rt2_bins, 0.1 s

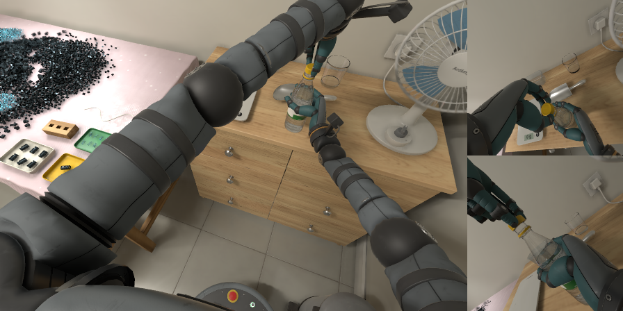R 671 43 116, 40 91 -8, 91 -39 14, 27, tips 16 31 122, 21 84 126, 4 62 124, -12 73 122, -28 89 109. L 661 10 228, 5 -2 -100, -97 -24 -4, 24, tips 16 -26 124, 24 -64 125, 6 -67 125, -10 -43 56, -22 -42 51. Camera 125 24 561, 53 20 -82, 34 -94 0

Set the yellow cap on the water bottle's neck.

0 128 128 128 128 128 128 222 128 128 128 128 128 128 129 129 129 128 127 128 128 128 128 128 128 127 128 128 128 231 128 128 128 128 128 128 128 128 128 128 128 128 128 128 128
